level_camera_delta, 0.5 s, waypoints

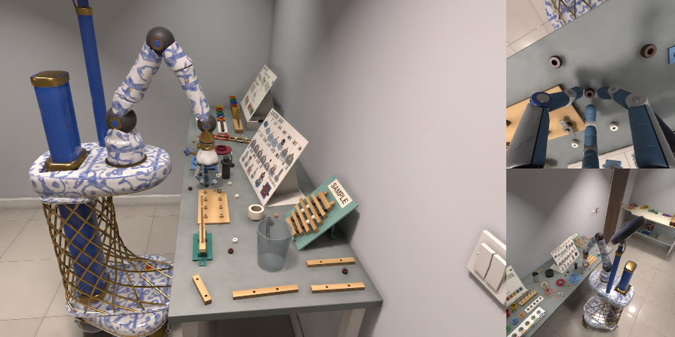R -154 674 1205, 0 100 -1, 72 1 69, 26, tips 0 -22 146, 18 10 145, -18 10 145. Base. Camera 701, 2 45 89, 100 -5 0

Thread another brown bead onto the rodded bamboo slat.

R499515501500500500494t500504501i498499501m503498501 B500500500
